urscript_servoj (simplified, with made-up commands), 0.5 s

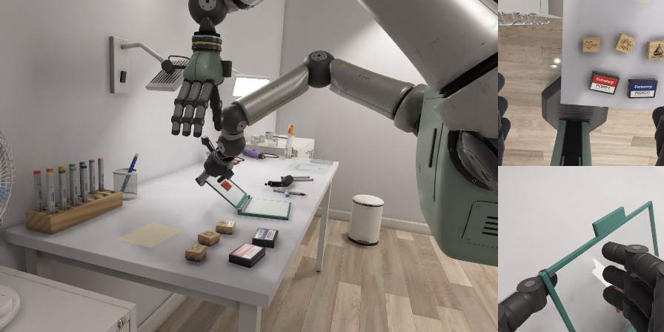R joints 115 22 -139 88 -71 -25 -96, 708 -367 107, 53 -59 -61, -45 -81 38, 41, tips 0 -31 145, 23 27 147, 0 27 147, -23 27 147. L joints 141 -6 -128 69 -72 62 -113, 560 -5 312, 0 0 -100, 0 -100 0, 126, tips 0 76 145, 23 -74 147, 0 -74 147, -23 -74 147. Torso joints 590. Camera 241 651 376, 30 -93 -19, -94 -32 6
right: servoj([2.0131, 0.3915, -2.4229, 1.5435, -1.2369, -0.4330, -1.6832])
right: rq_move(173)
right: set_thumb([0.000, -0.031, 0.145])
right: set_index([0.023, 0.027, 0.147])
right: set_middle([0.000, 0.027, 0.147])
right: set_ring([-0.023, 0.027, 0.147])
left: servoj([2.4561, -0.0984, -2.2379, 1.2078, -1.2528, 1.0746, -1.9741])
left: rq_move(0)
left: set_thumb([0.000, 0.076, 0.145])
left: set_index([0.023, -0.074, 0.147])
left: set_middle([0.000, -0.074, 0.147])
left: set_ring([-0.023, -0.074, 0.147])
set_torso([0.590])

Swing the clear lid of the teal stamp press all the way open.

right: servoj([1.8944, 0.4421, -2.3354, 1.4727, -1.1855, -0.5702, -2.0956])
right: rq_move(156)
right: set_thumb([0.000, -0.035, 0.145])
right: set_index([0.023, 0.031, 0.147])
right: set_middle([0.000, 0.031, 0.147])
right: set_ring([-0.023, 0.031, 0.147])
left: servoj([2.4551, -0.0976, -2.2362, 1.2097, -1.2527, 1.0721, -1.9724])
set_torso([0.591])
